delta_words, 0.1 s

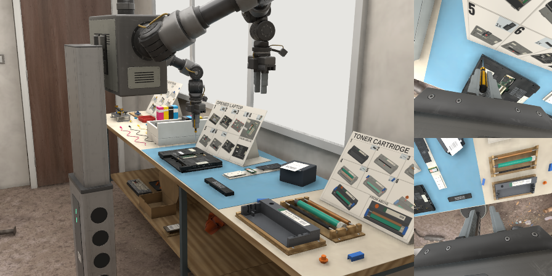R 195 216 1612, 0 100 0, 48 0 -88, 30. L -59 502 2319, 0 100 0, 67 0 -75, 14. Base. Camera 1457, 0 24 97, 100 0 0

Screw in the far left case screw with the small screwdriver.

R right 0 L right 1 near 1 ccw 30 close 14 B500500500
